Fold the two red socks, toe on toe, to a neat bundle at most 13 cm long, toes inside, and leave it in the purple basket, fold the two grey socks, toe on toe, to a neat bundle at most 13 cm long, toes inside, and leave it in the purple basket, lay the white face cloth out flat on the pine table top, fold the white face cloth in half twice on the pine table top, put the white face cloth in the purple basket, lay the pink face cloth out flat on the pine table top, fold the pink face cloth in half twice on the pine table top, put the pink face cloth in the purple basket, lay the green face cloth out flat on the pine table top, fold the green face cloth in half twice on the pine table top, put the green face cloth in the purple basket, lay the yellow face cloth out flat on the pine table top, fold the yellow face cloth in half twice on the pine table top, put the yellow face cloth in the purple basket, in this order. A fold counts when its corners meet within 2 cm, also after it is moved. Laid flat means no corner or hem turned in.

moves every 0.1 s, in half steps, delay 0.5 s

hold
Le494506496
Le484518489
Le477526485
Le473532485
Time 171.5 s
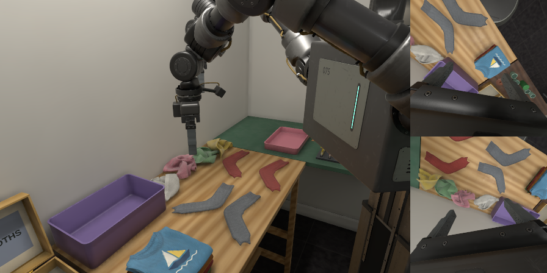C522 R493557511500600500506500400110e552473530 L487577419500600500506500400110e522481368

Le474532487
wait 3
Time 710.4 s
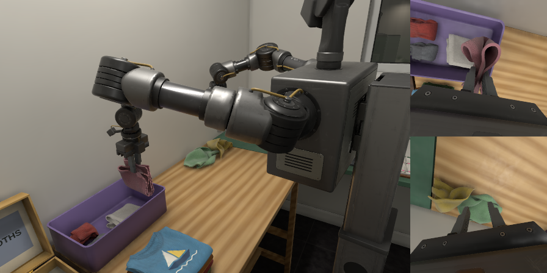C522 R512623570500600500502500400041e570534564 L430620465496600507556497583016e447528405

L499544486508500492500
L493540482514500491500
L487538476516502489500
L483536469518502489500
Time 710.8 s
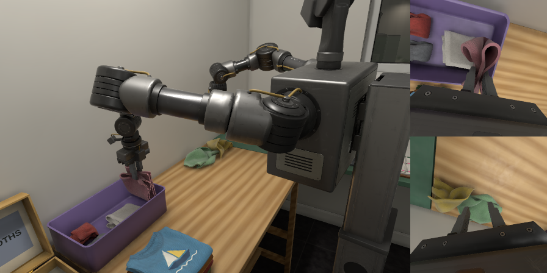C522 R512623570500600500502500400041e570534564 L431628464499599510556492582016e445533403

L481536467516500491500
L479538465516500491500e496528450
L479538467514500491500e498530458
L479534469514502491500e497530462
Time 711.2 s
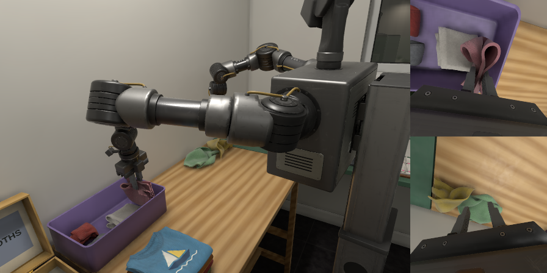C522 R512623571500600500502500400041e570534564 L431637461505598517556483581015e443540397

L483530473510500492505
L485524479508500496500
L489522482504500498500
L489518482504500498500
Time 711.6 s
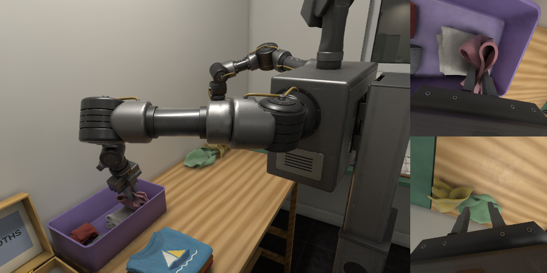C522 R512623570500600500502500400041e570534565 L427644455512595528555470578015e442547387

L491518484504500498500
L491516486504500498500
L492514488504500496500
L494512490
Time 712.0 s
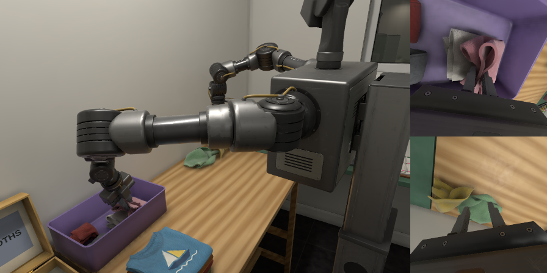C522 R512623570500600500502500400041e570534565 L424650450517592534553462576015e441552381

L496506496502500498500
hold
L500500500500500500505
hold
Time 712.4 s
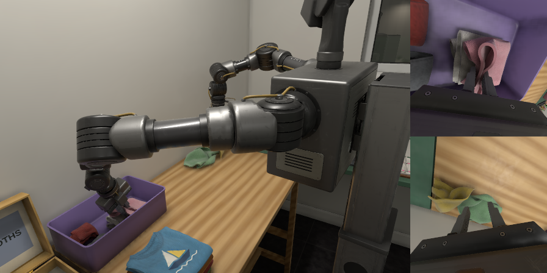C522 R512623570500600500502500400041e570534565 L422653447518591537553460575015e442555378

hold
hold
hold
hold
L500498498500500500510
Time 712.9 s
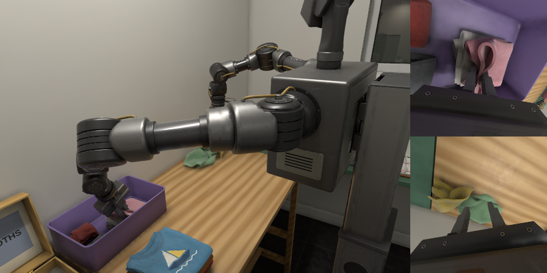C522 R512623570500600500502500400041e570534564 L421654446519591538552458574013e442556378

L498498496500500500514
L494498492
L492498490500500500525
L492498490
L494498490
L492496488
L491494486498500502500
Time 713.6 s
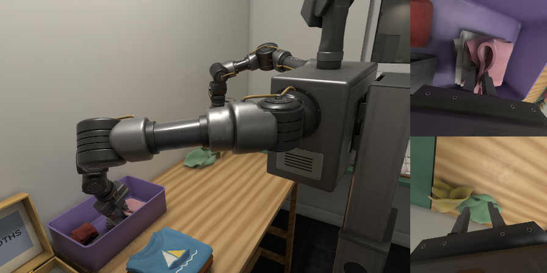C522 R512623570500600500502500400041e570534564 L421654446519591538552458574023e442556378

L489494484
L489494484498500502500
L489494482498500502500
L491492484496500502500
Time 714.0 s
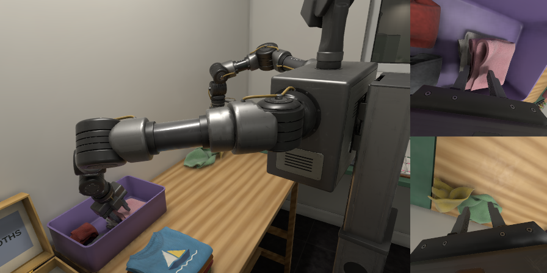C522 R512623570500600500502500400041e570534564 L419654444519591538552458574040e442556377

L491486486494500504500
L492480488490500506500
L492476490490500508500
L496472492490498508500e500482496
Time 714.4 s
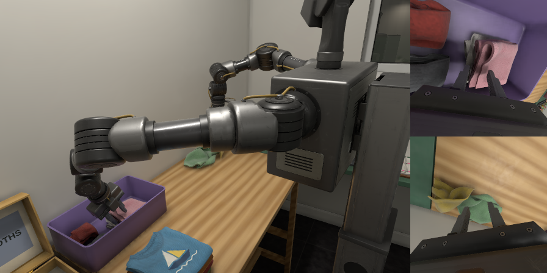C522 R512623570500600500502500400041e570534564 L417653440518591537553459575040e442555375

L498466498490498508500e502480500
L504460504488500508500e500472508
L508456510488500508500
L509454514488500508500
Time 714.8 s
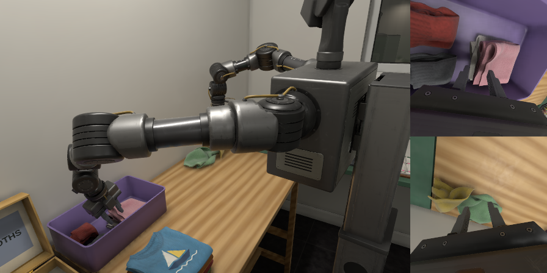C522 R512623570500600500502500400041e570534564 L415650437516593532554465576040e442552375

L509460514488500508500
L508466512490500506500
L504482506494498504500
L502492502
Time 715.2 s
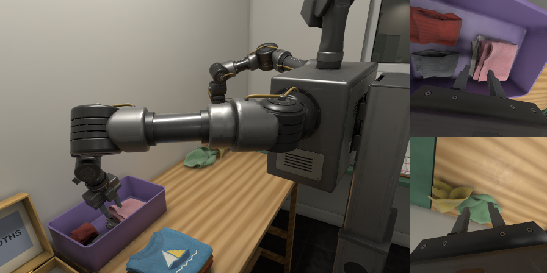C522 R512623570500600500502500400041e570534564 L415644437511596526555472579040e442548375

L502500498498500500500
hold
L500500500
L500498500500492498500
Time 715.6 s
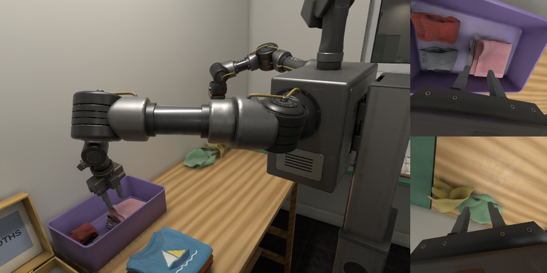C522 R512623570500600500502500400041e570534564 L417636440506598518556482581040e442542378

L500496498498478496500
L500492496496468494500
L500488496494464494500
L500486494494462494500
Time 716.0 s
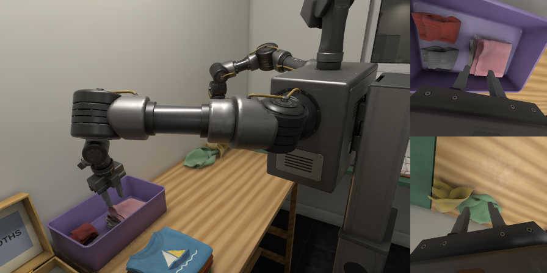C522 R512623570500600500502500400041e570534564 L417635440505598517556483581040e442541379

L500486494494462494500
L500486492494462494500
L500484494494462494500
L500484494496462494500
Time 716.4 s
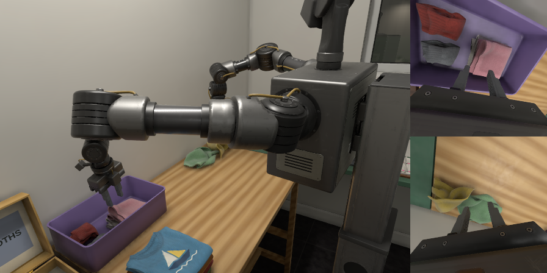C522 R512623570500600500502500400041e570534564 L417634439506598516542483589040e442541379

L500484494494462492500
L500486494494462492500
L502488496494462494500
L502492498496462494503
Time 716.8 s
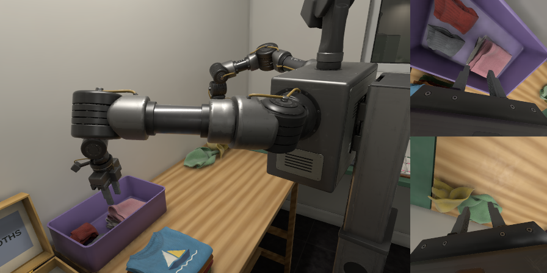C522 R512623570500600500502500400041e570534564 L417632438506599514517485597040e442541379

L502494500498464494500
L500496500498464492507
L500498502498464492500e500498502
L500498502498462492503
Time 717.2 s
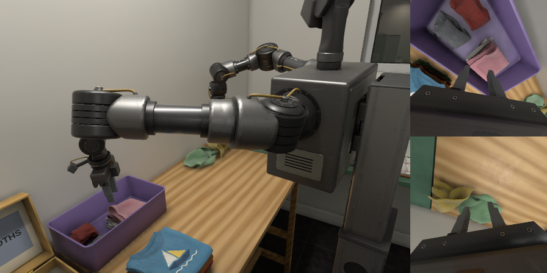C522 R512623570500600500502500400041e570534564 L417629437507599512490488599040e442540379

L500496502498462494500
L502496502500462492503
L500498502500462492500
L500498502500464492504
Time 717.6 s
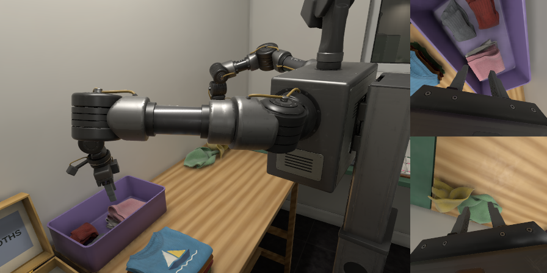C522 R512623570500600500502500400041e570534564 L417627437509599513465491593047e442541378

L500498504498464494500
L502498504498462494503
L502498504498462492500
L500498502500470494500
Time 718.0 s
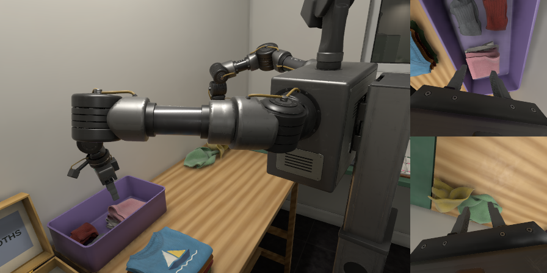C522 R512623570500600500502500400041e570534564 L417627437510598514442494581053e442541378

hold
hold
L500500500500500500500
hold
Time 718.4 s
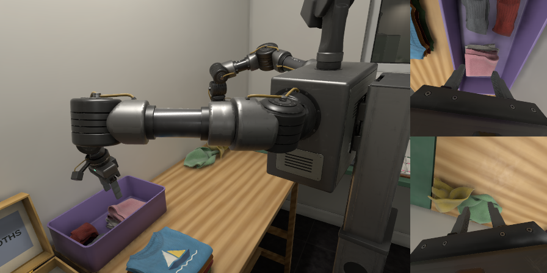C522 R512623570500600500502500400041e570534564 L417627438511598516423498564060e442543377

R500500500500498500497 L504500500500500500497
R498506500500488500500 L512494508504500496500
R498514502500476500500 L521486519508500494495
R496522502500468500500 L533480527510500492500
R494528504500466500496 L541476534510500492500
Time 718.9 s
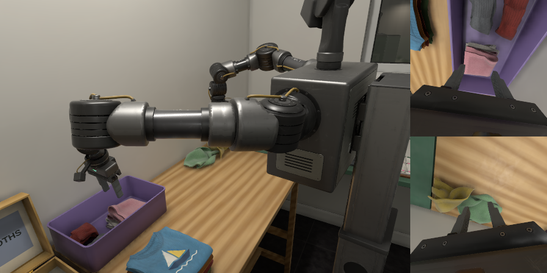C522 R512623570500600500502500400041e570534564 L417627438511598518417500556060e442544376

R494532504500464500500 L547474540510500492500
R494532506500466500500 L551474542510500492495
R494532506500466500500 L553478542510500492500e500498498
R492530504500466500496 L555482542510500492500e500496498
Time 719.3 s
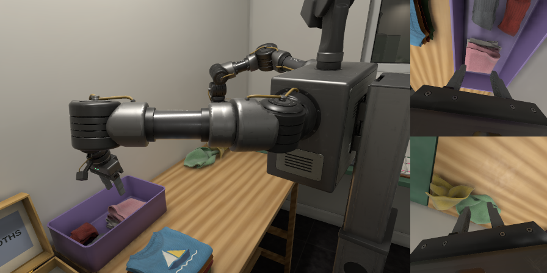C522 R512625571500600500512500401038e569534564 L420625441514597521417500556055e442544376

R492530502500466500500 L563490542516500489500
R492530504500468500500 L573500541521500485495
R492528506500470500500 L583506539525500483500
R492528504500470500496 L587508537525500483500
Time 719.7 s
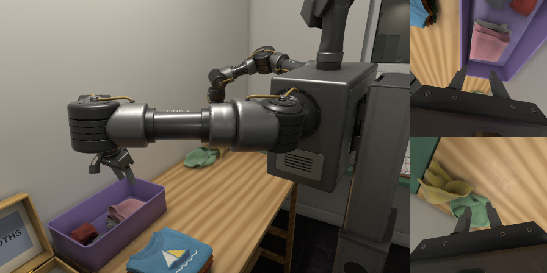C522 R511631571500600500535500406034e567537563 L429620448518594527417500555050e442544375

R494528504500470500500e492522498 L591508537527500483500
R494528504500470502500e492524496 L591510537527500483495
R494528504500470502500e494526498 L589510535527500483500
R494528504500472500500e490530496 L585512533525500483500
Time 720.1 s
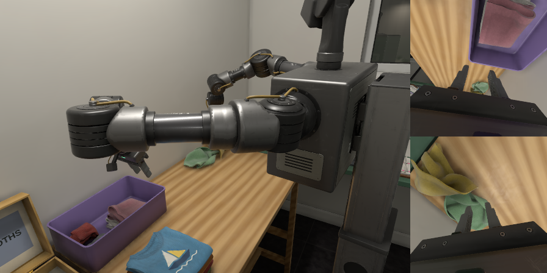C522 R509637572501600500556499417030e564540562 L442619457526589538417501555045e442546373

R496524502500480500500 L577518529523500485500
R498522502500488500497 L569526525520500487496
R498522502 L565532520520500487500
R500522500500496500500 L563532520520500487500
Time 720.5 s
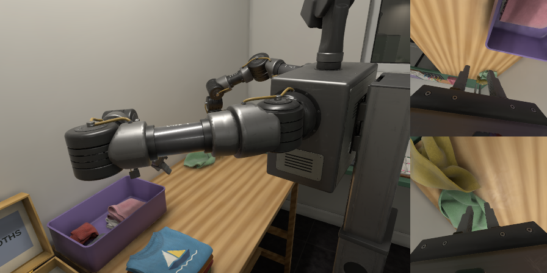C522 R507643573500600499572499430026e562545560 L459621464535578552417500555040e443555367

R500520500500494500500 L559532518518500489500
R498518502 L555532516518500489496
R498518500500494500500 L548528514518500489500
R500514500 L538522511516500489500
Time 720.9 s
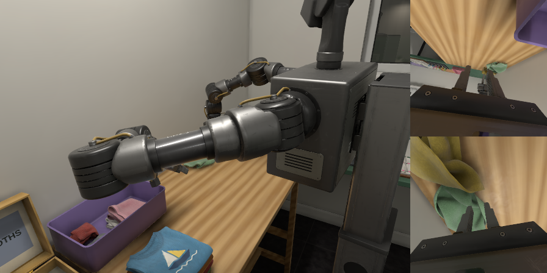C522 R507648574500600500580499440026e560549560 L474625469542566562417500555036e444564365

L522512507512500492500
hold
R500500500
hold
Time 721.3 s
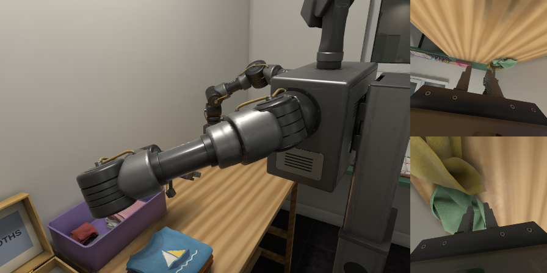C522 R506652574500600499582499442023e559552559 L486631473547554570417500556032e446575364

hold
R502510502
R504520502
R506528504
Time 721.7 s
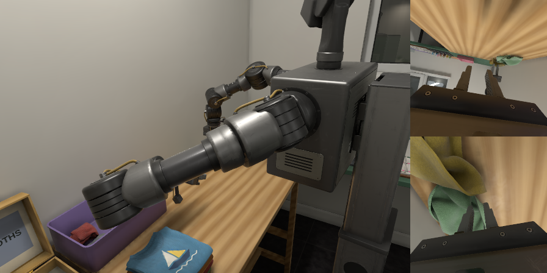C522 R506653574501600499583499444023e559554558 L489633474549547573417500556032e449581363

R506530502e502530500
R504528502e504530500 Le498494502
R502522502
R500518502
R500518500
